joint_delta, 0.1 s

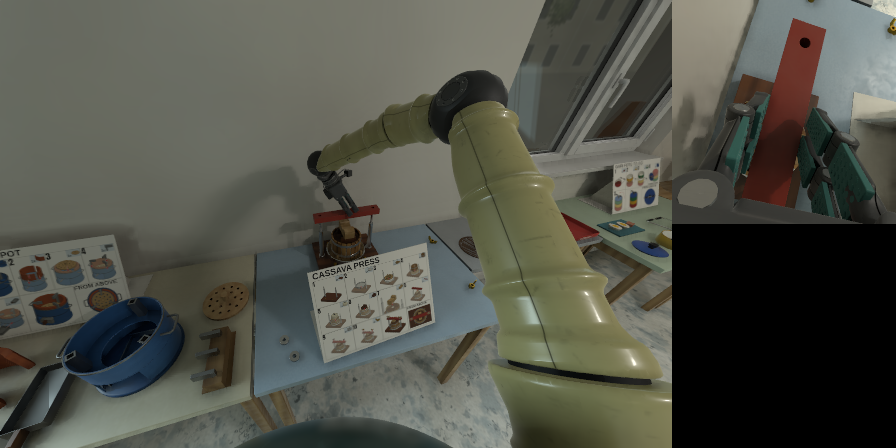R joints 121 10 35 77 111 77 130, 900 -180 284, 6 -51 -86, -99 -12 0, 39. Torso joints 656. Base. Camera 137 -13 779, 79 -11 -60, -14 -99 0

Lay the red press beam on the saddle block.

R499501499502499498502461 B500500500
